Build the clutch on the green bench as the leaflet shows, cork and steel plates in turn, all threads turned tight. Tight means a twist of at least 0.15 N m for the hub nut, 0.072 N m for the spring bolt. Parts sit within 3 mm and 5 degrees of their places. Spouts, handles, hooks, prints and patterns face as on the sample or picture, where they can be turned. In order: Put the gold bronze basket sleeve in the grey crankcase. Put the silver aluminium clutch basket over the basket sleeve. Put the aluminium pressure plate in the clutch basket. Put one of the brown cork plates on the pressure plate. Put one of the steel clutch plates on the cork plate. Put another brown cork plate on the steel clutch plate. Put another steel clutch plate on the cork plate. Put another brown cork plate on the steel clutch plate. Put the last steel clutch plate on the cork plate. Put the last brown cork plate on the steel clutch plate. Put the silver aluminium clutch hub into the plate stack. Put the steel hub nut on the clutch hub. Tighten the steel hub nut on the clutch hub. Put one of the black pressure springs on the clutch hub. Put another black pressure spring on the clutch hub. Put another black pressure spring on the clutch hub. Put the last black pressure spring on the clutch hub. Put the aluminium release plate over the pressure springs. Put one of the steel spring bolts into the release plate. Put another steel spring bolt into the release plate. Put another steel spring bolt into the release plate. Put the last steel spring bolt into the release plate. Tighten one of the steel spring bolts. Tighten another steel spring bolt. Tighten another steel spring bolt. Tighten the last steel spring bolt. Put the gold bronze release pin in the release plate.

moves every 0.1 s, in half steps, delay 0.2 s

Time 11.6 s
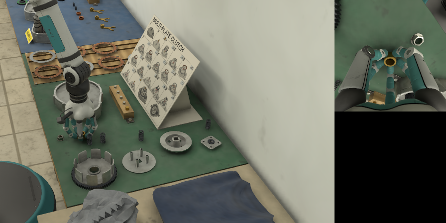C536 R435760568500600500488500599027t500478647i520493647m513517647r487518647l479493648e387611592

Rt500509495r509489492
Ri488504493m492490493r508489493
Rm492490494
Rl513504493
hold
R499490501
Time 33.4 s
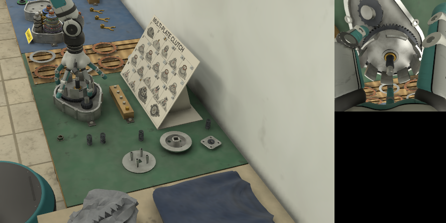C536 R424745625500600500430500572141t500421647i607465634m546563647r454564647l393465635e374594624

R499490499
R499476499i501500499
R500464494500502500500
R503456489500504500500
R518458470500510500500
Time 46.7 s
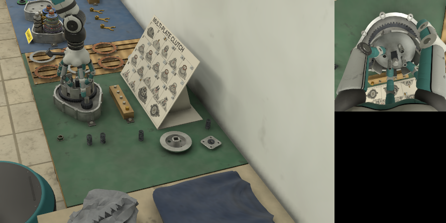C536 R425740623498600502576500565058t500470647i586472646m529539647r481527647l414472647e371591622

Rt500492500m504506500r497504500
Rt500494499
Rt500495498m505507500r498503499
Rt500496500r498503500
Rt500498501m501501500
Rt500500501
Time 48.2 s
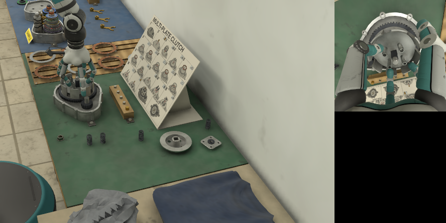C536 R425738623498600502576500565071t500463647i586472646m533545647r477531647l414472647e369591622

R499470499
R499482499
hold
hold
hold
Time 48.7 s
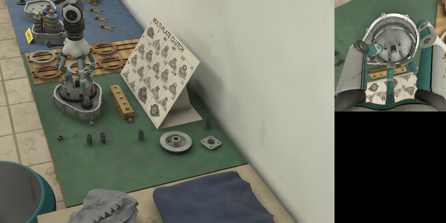C536 R425730622498600502576500565071t500463647i586472646m533545647r477531647l414472647e363587622

Rt500498501i502500499m501501500r498502501l499500499
R499498499t500485504i509497496m506508502r491512503l492497496
Rt500466504i516495491m512517502r481527503l487496493
Rt500457500i522493486m517524500r477532500l482494490
Rt500464497i516495489r478530497l484495489
Rt500478496i511496492m509513498r486520496l488496491
Rt500488497i507498495m504506498
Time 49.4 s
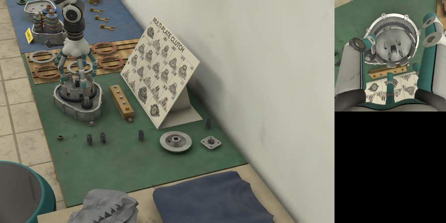C536 R425730622498600502576500565122t500433651i599468639m544560649r461553651l402468641e363587622

Ri505498496m502503499l495498496
Rt500498499l496499496
Rt500505500m498496500r502497500
Rt500523506m489485505r511485505
Rt500524506m489485505r511485505
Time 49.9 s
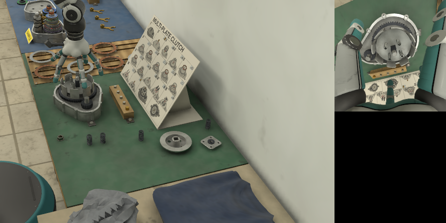C536 R425730622498600502576500565158t500409647i613463629m553573647r448573647l392465633e363587622

Rt500523505m489485504r511485504
Rt500514501m489485502r511485502
Rt500509500m491487501r509487501
Rt500507499m492489500r507489500
Rt500508498m494492499r506492499
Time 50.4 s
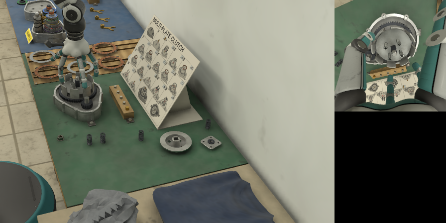C536 R425730622498600502576500565115t500438653i613463629m539554652r461555652l390464632e363587622

Rt500509498m495494499r504494499
Rt500511496m496495498r504494498
Rt500511495m496495498r504495498
Rm497495498r503495498
Rt500504498m497495498r503495498
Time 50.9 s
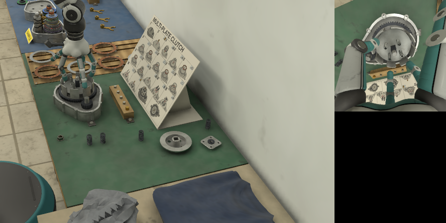C536 R425730622498600502576500565085t500451650i613463629m530541651r470541651l390464632e363587622

R501498507501498499500t500502496m496495493r504494493l497499497
R508494523501492499500t500505492m495493489r505493489
R516494541500484500500t500507489m494492487r506492487l497499498
R517496559500476500500t500509490m494492489r506492489
R517500576499466499500t500510493m494492493r506492493
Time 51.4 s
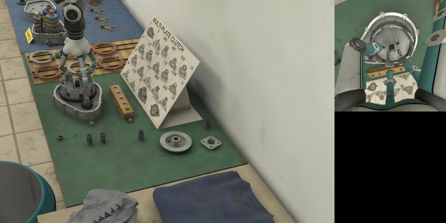C536 R426729625499600503574499567063t500461643i613463629m523532644r476532644l389464630e363587623

R514506591500458497500m498497497r502497497
R510512600501450499500t500505499m499498499r502498499
R506514602501446499500
R504516603500444497500t500496504i499501501m497495498r504495498l501500501
R503516602500444497500t500492504i500501500m499499500r501499500l501500500
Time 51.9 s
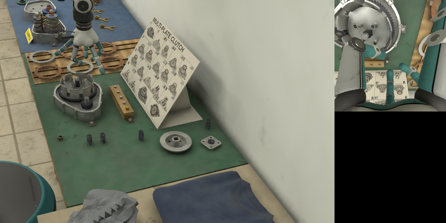C536 R430731646499600501547500588040t500473632i613463629m517523633r483523633l387463629e367590632

R503516602501444499500t500497499i500500499m498498500r501498500
R504516600501444499500t500503497i501499499
R504518600501448499500t500510494i500499500m498497498r502497498
R506518602501452499500t500514493i496501503m495493495r505493495l499500499
R513522595501458499500t500502500i499500501m500500501r500500501l496499496
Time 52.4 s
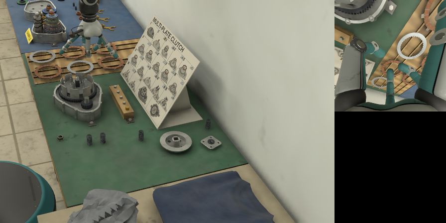C536 R431736674500600500497500600038t500470634i612464629m515521632r485521632l391464633e372595645

R525528582500468500500r499502502l494498494
R544538547500480500500m503504503
R565546500501490499500
R572546468l496499496
R568540458
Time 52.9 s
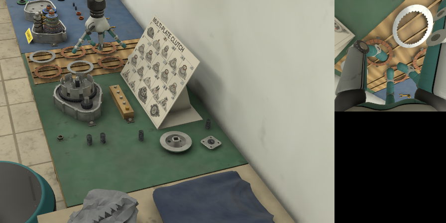C536 R437743697500600499463501593032t500475632i613463629m514520633r486519632l391464632e379606658

R554532463l496499496
R541524470
R525514480
R510506490
hold
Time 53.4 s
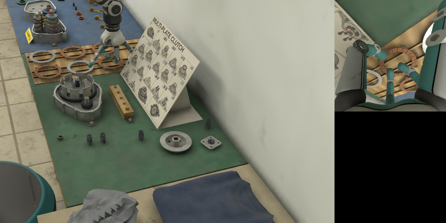C536 R453754689500600500462500592034t500475632i613463629m515521633r486520633l390464632e390617656

R497498497
hold
hold
R496510501500502500500
R492524503
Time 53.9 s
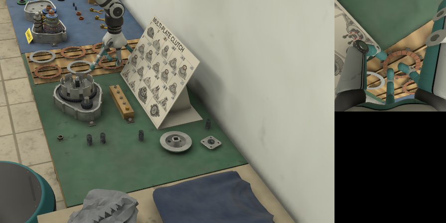C536 R455755688501600500462500592034t500475632i613463629m515521633r486520633l390464631e391618656

R493532501501502501500
R497528500
R500524497500500500500
R500516497
R499508499
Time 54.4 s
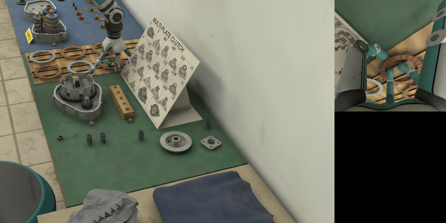C536 R454762689500600500463500593034t500475632i613463629m515521633r486520633l390464631e393622657

hold
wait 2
Rt500503500m498497500r502497500l498499498
Rt500505500m497496500r503496500
Rm497496500r503496500
Rt500504500m497496500r503496500
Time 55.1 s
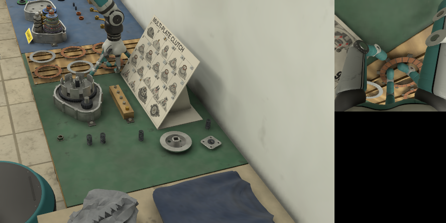C536 R454763689500600500463500593032t500476632i613463629m514519633r486519633l390464632e394624658

Rt500504500m497496500r503496500
Rt500499500m497496500r500499500
Rm497496500r499501500
Rt500502498m499499498r501498498
Rt500505498i497501503m499499498r502497498l501500501
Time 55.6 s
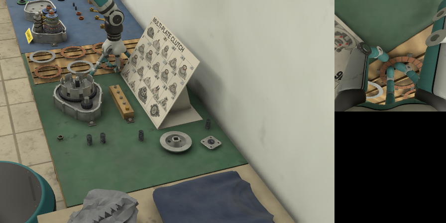C536 R454763689500600500463500593021t500480633i613463629m510514633r489515633l389464631e394624658

Ri494502506l504501504
Ri493503506m500498498l506502505
Ri493503506m500497498r501496498l506502505
Ri494502505l505502504
Ri494502504l504502503
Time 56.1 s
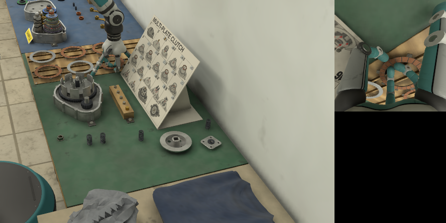C536 R454763689500600500463500593021t500480633i606465635m509515632r490515633l394465635e394624658

hold
R499494499t500504497i499500501l503501502
R499486499i497501502l503501502
R497478500
R496476504i498501501l503501502
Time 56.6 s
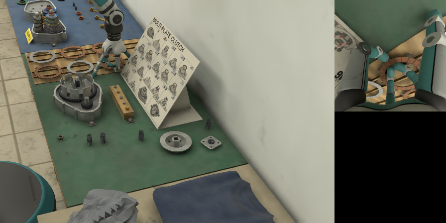C536 R454763689500600500463500593020t500480633i601467639m509514632r490515632l399467639e394623658

R493474510i499500500
R490470518i499500501m501497499
R483460528i497501501
R476448541
R470436549i499500500
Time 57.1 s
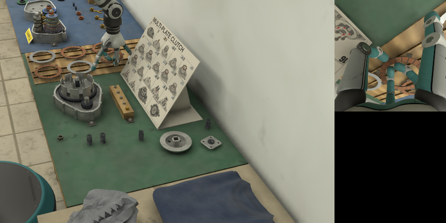C536 R452756692500600500463500593020t500480633i598468641m510514632r491515633l402468641e391620658

R466426554i498501501
R462428527
R462440479501504501500
R466456435501508501500
R470470411500514500500
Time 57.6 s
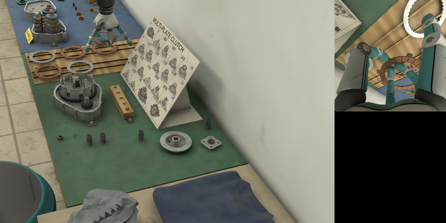C536 R443739702500600500463500593020t500480633i594470643m510514632r491515633l402469641e381610660

R473480400499520501500
R475484398499524501500
R475484398500526500500
R475484398500526500500
R475484395500528500500
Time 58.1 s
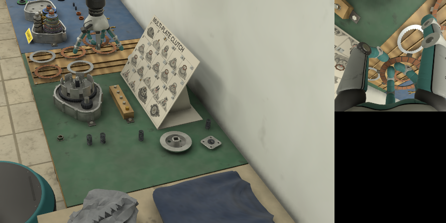C536 R436733678500600500480500598020t500480633i593470643m510514632r491515633l402468641e373597648

R476484397499528501500
R475482398499528501500
R475482398499530501500
R475484398500530500500
R475486398500528500500t500505496m501498499r499496498
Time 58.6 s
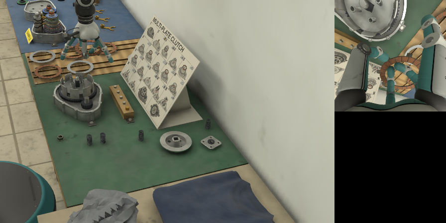C536 R430728651500600500506500600020t500480633i593470643m510514632r491515632l402468641e366590634

R473492400499528501500
R472502401497526500500
R472516412497522500500
R473526428500518500500
R477532446500514500500
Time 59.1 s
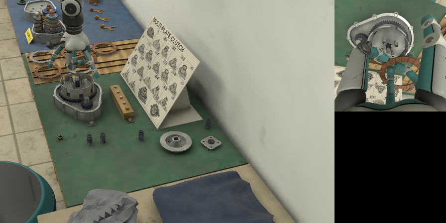C536 R423727624500600500531500595021t500481632i593470643m510515632r490516633l402468641e359586624

R482530462497510500500
R487522476
R494510489500502500500
R497500497
hold
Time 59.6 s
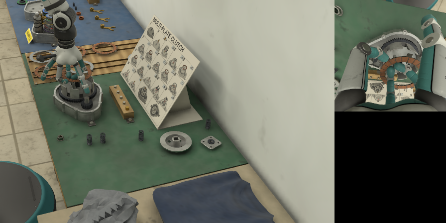C536 R418734613500600500540500592021t500481632i593470643m510515632r490516633l402468641e362587619

hold
R501512501
R503524503499498499500
R501530501
R500528500
R499524499
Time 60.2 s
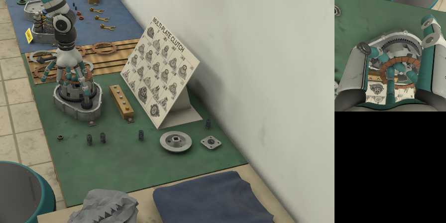C536 R419737613500600500540500592021t500481632i593470643m510515632r490516633l402469641e365588619

R499518499
R499518499
R499516499
R499510499
hold
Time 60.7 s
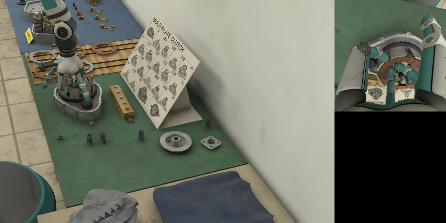C536 R419744613500600499540500592021t500481632i593470643m510515632r490516633l402468641e370591618

hold
Rt500503498m501498500
Rt500501499m500499500r500499499
Rt500499500m500501500r500501500
Rm501501500r499501500
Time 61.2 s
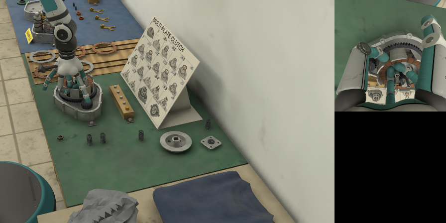C536 R419745613500600500540500592021t500481632i593470643m510515633r490516633l402468641e372592618

Rt500499500
Rt500498500m501501499r499502500
Rt500498500m502502499r498503500
Rm502503500
Rr498503501
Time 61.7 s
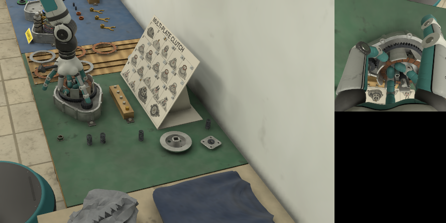C536 R419745613500600500540500592023t500479632i593470643m510515633r490516632l402468641e372592618

Rr498503501
hold
Rr499503501
hold
R499498501r500502501
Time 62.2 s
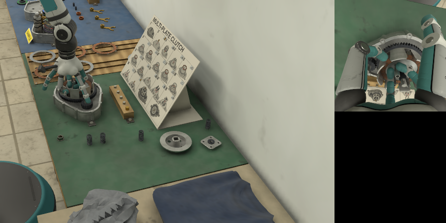C536 R419745613500600500540500592027t500478632i593470643m512517632r488518632l402468641e372592618

R499486501
R500472503
R499462513500496500500
R499456527500492500500m499500500r501499500
R500452554500484500500i504499498m500501500r501499500l497499498
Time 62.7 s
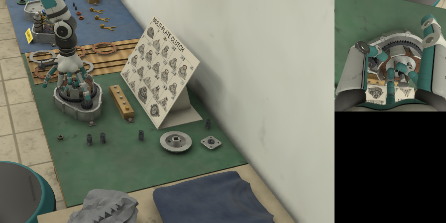C536 R419741614500600500539500592029t500478632i593470643m512518633r488520633l402468641e369591619

R501456578500476500500i511496493m501500500r500498500l492497494
R501474592500468500500i514495491l490497493
R504494595501464501500i512496491r499499500l490497492
R506516596501462501500i509497492l492497493
R506532593501462501500i506498495
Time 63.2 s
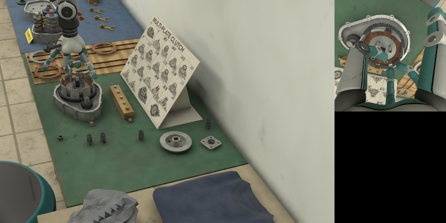C536 R420732632501600499519501598028t500478632i605466636m513518633r488518633l394466636e360586626

R503542591500462500500i505498496
R503546588501462499500
R503550585503464500500l496499496
R504552581503468500500
R503552574503474500500
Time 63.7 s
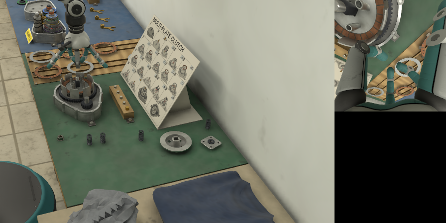C536 R421742657500600499484501599028t500478632i613463629m513518633r487518633l391464633e369592638

R503548562501478499500l498499498
R501538547501484499500
R500526531501490499500
R500512514l496499496
R500504503501498501500
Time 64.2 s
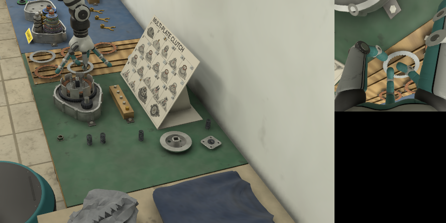C536 R422754675501600499464501593028t500478632i613463629m513518633r487518633l391464633e378602651

hold
R499498496l498499498
R497500497
R496510499
R494522500501502499500l496499496
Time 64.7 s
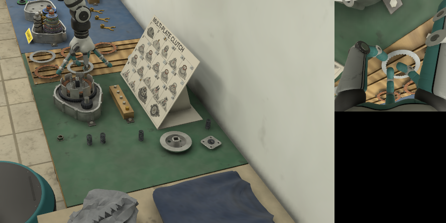C536 R422756676500600500462500593028t500478632i613463629m513518633r487518633l391465633e379603652

R496528499
R497528497
R500524497l497499498
R500516497
R499508499l496499496
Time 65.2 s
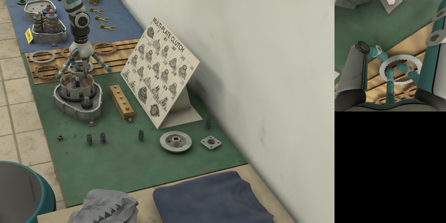C536 R421762676500600500463500593028t500478632i613463629m513518633r487518633l391464632e382607654

Rl498499498
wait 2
Rm500501501r499501501
R499504499
hold
Rm500502502r499502501
hold
R499504496r499503502
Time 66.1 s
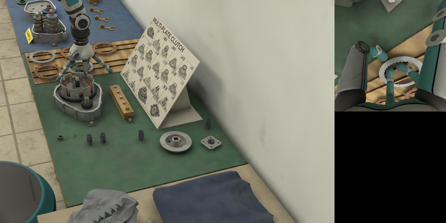C536 R421764676500600501463500593027t500478632i613463629m513517631r488517632l387463629e383609655

Rt500502500m499501502r500501502
Rt500505500m497498501r502497501
Rm497497501
Rt500505500m497497501r502497501
Rt500505500m498497501r503497501
Rt500505500m498497501r503497501
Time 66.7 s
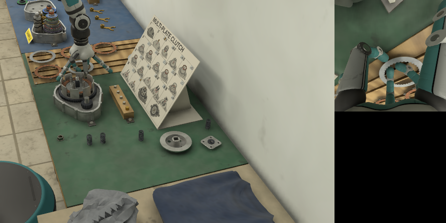C536 R421764676500600501463499593021t500482632i613463629m511515632r489515632l387463629e384609655

Rt500500499m500501500r500501500
Rt500501498m499500499r500500499l501501501
Rt500502497i496502504m499499498r500499498l505502505
Ri493502506r501499499l506502505
Ri493503506l506502505
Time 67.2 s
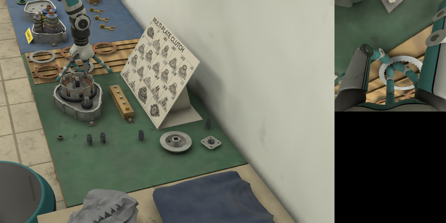C536 R421764676500600501463500593014t500485632i613463629m509512631r491512632l388463629e384609655

Rt500502499i494502505l506502505
Ri494502505l506502505
R499500499i494502504l506502505
R499492499i497501502l504501503
R497484497l501500500
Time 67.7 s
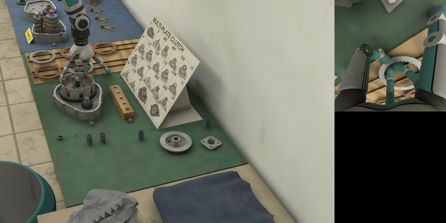C536 R421764676500600500463500593013t500485631i604466637m508512631r492512631l395466636e384609655

R497476492500502500500i497501502
R499470484500504500500
R499458470500510500500
R499446456500516500500
R497434438500524500500
